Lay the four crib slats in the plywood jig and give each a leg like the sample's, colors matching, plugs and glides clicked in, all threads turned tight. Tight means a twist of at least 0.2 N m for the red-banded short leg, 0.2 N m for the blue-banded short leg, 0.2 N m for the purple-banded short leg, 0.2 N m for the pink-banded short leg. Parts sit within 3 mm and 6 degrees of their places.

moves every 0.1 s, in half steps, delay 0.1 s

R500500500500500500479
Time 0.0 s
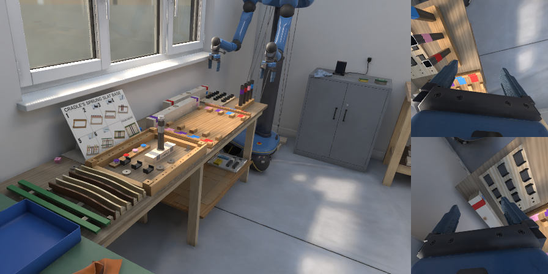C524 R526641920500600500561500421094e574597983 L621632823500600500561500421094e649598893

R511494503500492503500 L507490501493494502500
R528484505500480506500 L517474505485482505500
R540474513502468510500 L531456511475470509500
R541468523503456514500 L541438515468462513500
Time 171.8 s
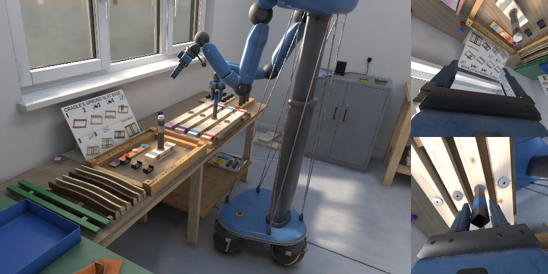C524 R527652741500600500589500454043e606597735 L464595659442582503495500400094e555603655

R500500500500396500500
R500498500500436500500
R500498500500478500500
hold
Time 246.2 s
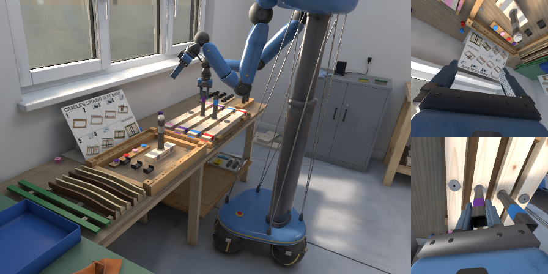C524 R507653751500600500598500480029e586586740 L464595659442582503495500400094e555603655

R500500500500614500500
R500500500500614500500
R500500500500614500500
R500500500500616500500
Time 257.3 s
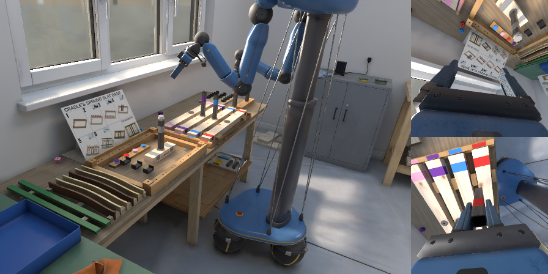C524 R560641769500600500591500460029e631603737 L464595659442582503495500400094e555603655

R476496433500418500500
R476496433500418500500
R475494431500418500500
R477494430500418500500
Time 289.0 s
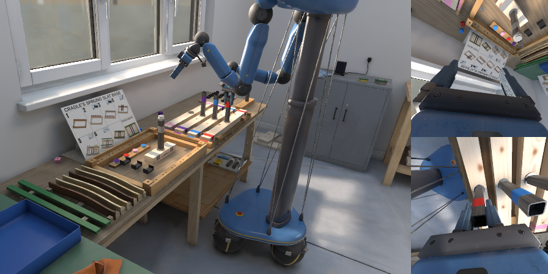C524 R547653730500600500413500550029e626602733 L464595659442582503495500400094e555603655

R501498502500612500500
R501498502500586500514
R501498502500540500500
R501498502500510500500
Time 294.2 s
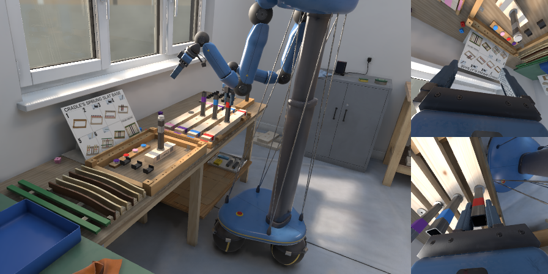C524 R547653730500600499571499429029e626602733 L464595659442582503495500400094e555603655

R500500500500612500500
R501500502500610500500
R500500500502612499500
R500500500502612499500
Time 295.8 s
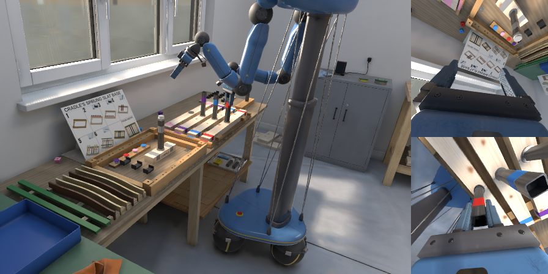C524 R547653730500600500451499587029e626602732 L464595659442582503495500400094e555603655

R500500500500522500500
hold
R500500500500492500500
R500500500500456500500
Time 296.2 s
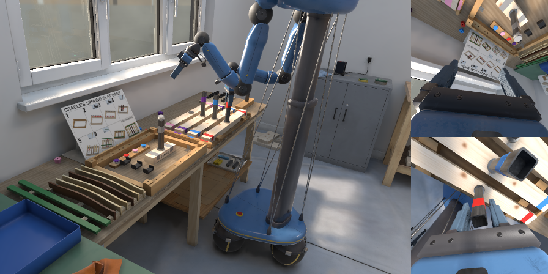C524 R547653730500600501478500597043e626602732 L464595659442582503495500400094e555603655

R500500500500418500500
R500500500500402500500
R502498499500398500500
R502498499500396500500
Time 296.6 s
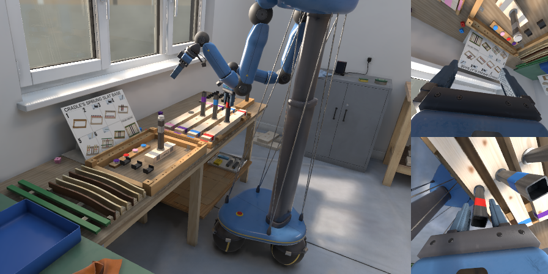C524 R547654730500600501440499580043e626602732 L464595659442582503495500400094e555603655

R500500500499398498500
R500500500499398498500
R500500500500398500500
R500500500500398500500
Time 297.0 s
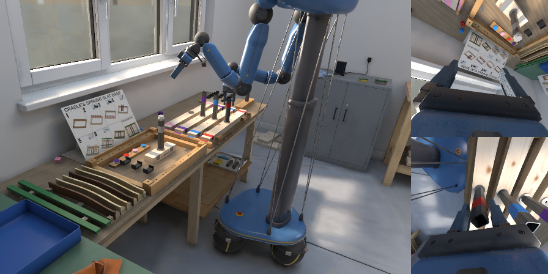C524 R547653730500600500400500504043e626602732 L464595659442582503495500400094e555603655

R500500500500398500500
R500498500500398500500
R500498500500398500500
R500500500500398500500
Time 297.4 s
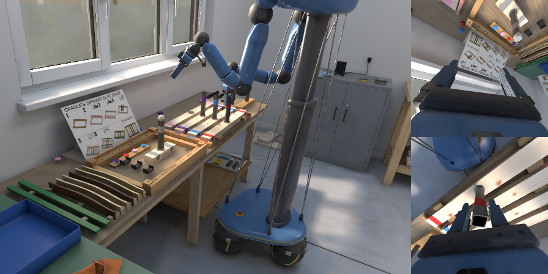C524 R547653730500600500427500432043e626602732 L464595659442582503495500400094e555603655

R500500500500396500500
R500500500500396500500
R502500499500406500500
R502500499500442500500
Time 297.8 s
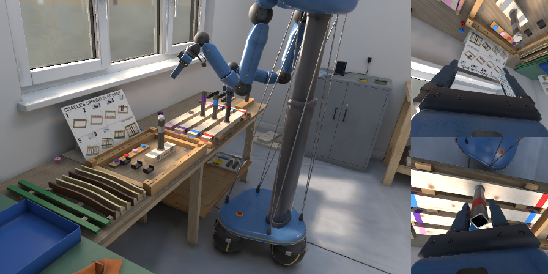C524 R547653730500600500497500400043e626602732 L464595659442582503495500400094e555603655

R500500500500480500500
hold
hold
hold
hold
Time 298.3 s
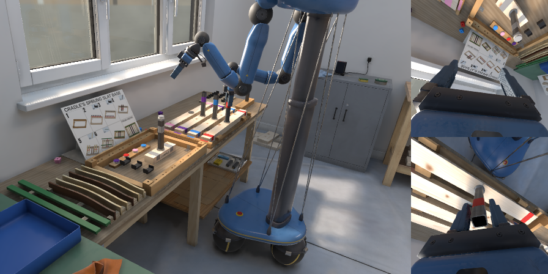C524 R547654730500600500523500403043e626602732 L464595659442582503495500400094e555603655

hold
R502498499500496500500
R502496499500492500460
R500498500500494500460
R500500500500496500460
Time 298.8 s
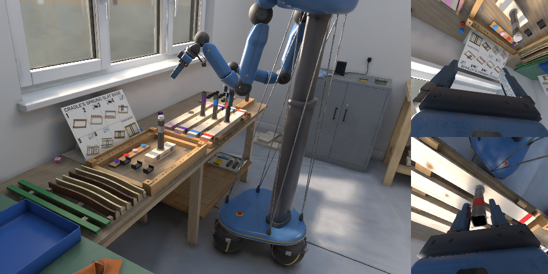C524 R547653730500600500526500403043e626603732 L464595659442582503495500400094e555603655

hold
R500500500500500500469
hold
R500500500500508500500
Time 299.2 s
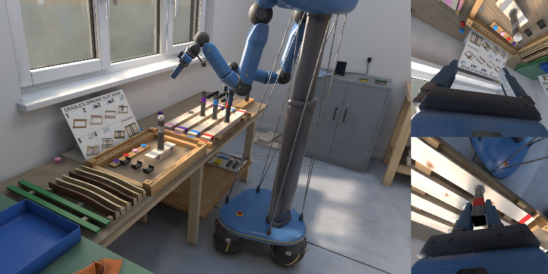C524 R547653730500600500527500404029e626602732 L464595659442582503495500400094e555603655

R500500500500548500500
R500500500500590500500
R500500500500608500500
R500500500500612500500
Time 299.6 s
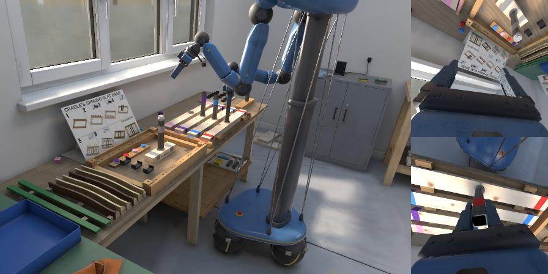C524 R547653730500600500491500400029e626602732 L464595659442582503495500400094e555603655

R500500500500612500500
R500500500500612500500
R500500500500614500500
R500500500500614500500
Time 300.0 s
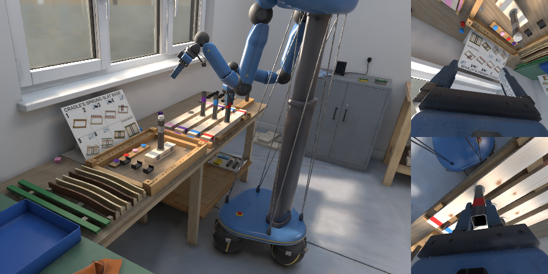C524 R547653730500600500413500450029e626602732 L464595659442582503495500400094e555603655

R500500500500612500500
R500500500500608500500
R500500500500586500500
R500500500500560500500
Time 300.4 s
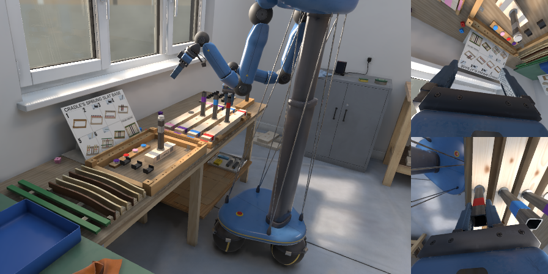C524 R547653730500600500405500530029e626602732 L464595659442582503495500400094e555603655

R500500500500532500500
hold
hold
R502500499500508500514
hold
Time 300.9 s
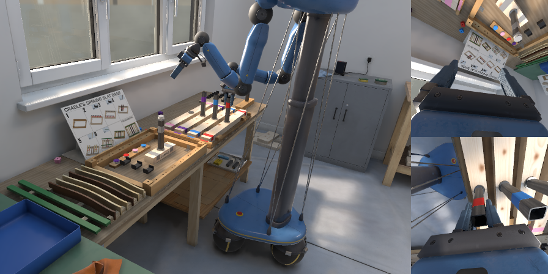C524 R547653730500600500411500545029e626602732 L464595659442582503495500400094e555603655

hold
hold
hold
hold
hold
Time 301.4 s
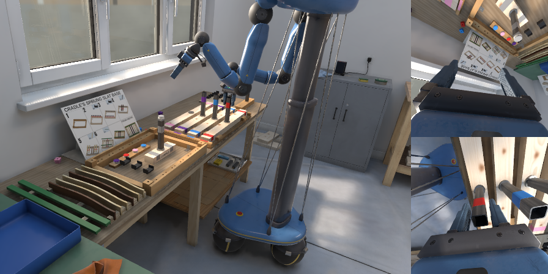C524 R547654730500600500412500547043e626603732 L464595659442582503495500400094e555603655

hold
R501476502
R500452500
R500440500
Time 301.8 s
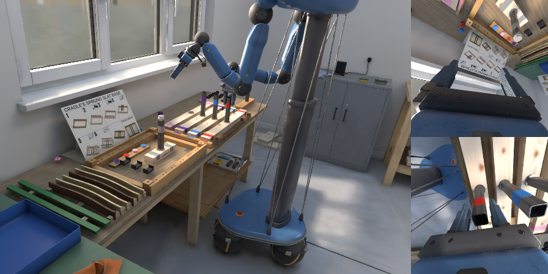C524 R547651730500600500412500548043e626602732 L464595659442582503495500400094e555603655

R502440503500500500503
R510454520501500502500
R521472543500498504500
R535484575500498504500
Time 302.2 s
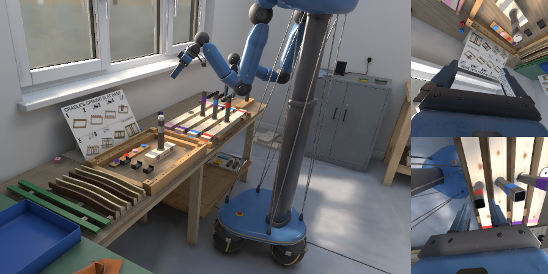C524 R547640731499600500412499548043e625602733 L464595659442582503495500400094e555603655

R546490601500498504500
R551496614502498503500
R551498616
R547500619
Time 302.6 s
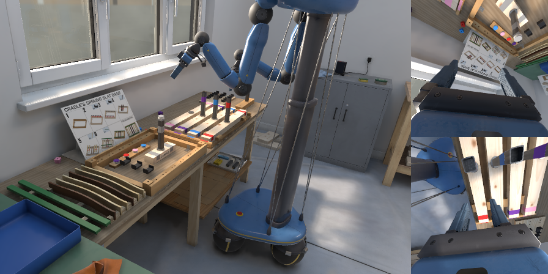C524 R557637752495600500412496547046e633603734 L464595659442582503495500400094e555603655

R544500621
R541500620
R542500622
R542500622
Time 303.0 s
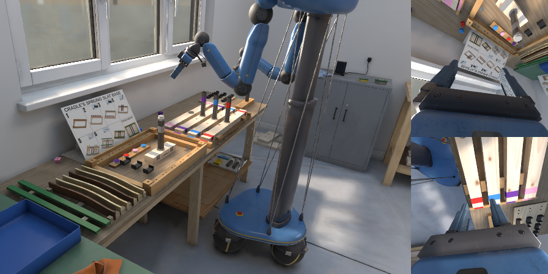C524 R567637778495600500412495546046e633603737 L464595659442582503495500400094e555603655

R542498622
R542496622501500497500
R542494622
R542494622501500495500
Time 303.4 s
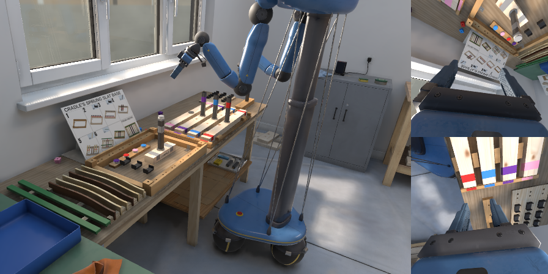C524 R576636805496600500412496546046e628602746 L464595659442582503495500400094e555603655

R542494622
R542496622501500497500
R543498623501500497500
R540502623
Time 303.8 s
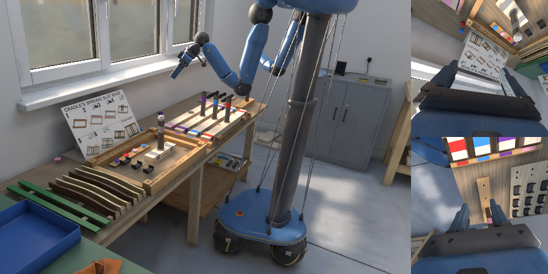C524 R586635831498600500411498546046e623597763 L464595659442582503495500400094e555603655

R538508619501502497500
R534516601
R525524578
R514530547
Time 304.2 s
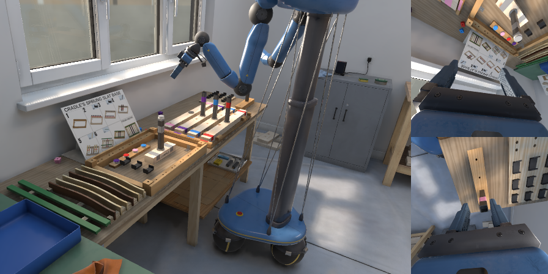C524 R594637856499600499412500547046e622587782 L464595659442582503495500400094e555603655

R505530520
R500518504
hold
R499500498502500499500
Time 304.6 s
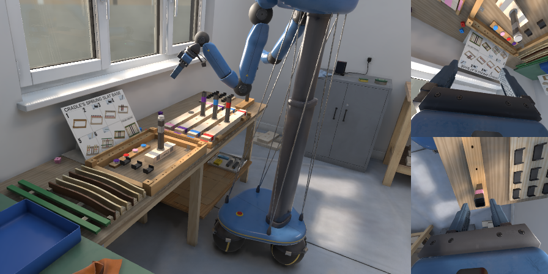C524 R596643862500600499412500547046e622584787 L464595659442582503495500400094e555603655

hold
hold
hold
hold
R500514500
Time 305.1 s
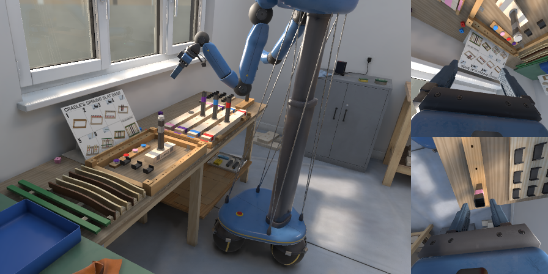C524 R596643862500600500412500547046e622584786 L464595659442582503495500400094e555603655

R500528500
R500536500
R500538500
R500538500
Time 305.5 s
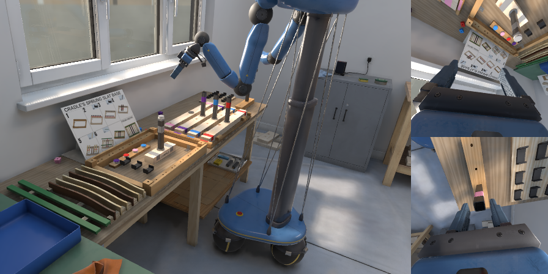C524 R596649862500600500412500547046e621584787 L464595659442582503495500400094e555603655

R500536500
R500532500
R500528500500498500500
R500516500
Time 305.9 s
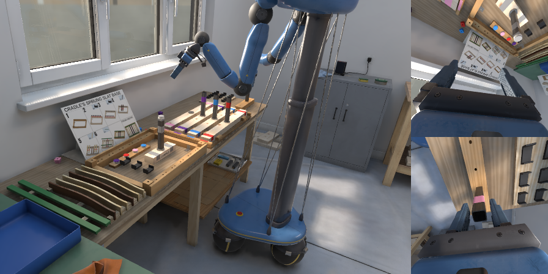C524 R596657862500600500412500547046e621583788 L464595659442582503495500400094e555603655

hold
hold
R499498498501500502460
R499500498500500500460
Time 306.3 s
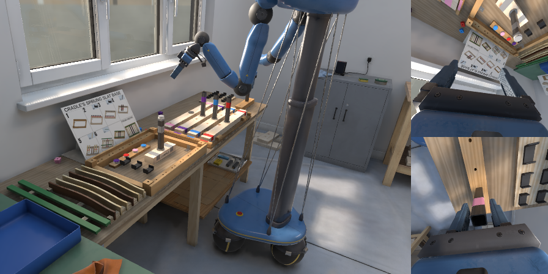C524 R596659862500600500411500546046e621582789 L464595659442582503495500400094e555603655

R502500499500500500460
R500498500500500500460
R500500500500500500470
hold
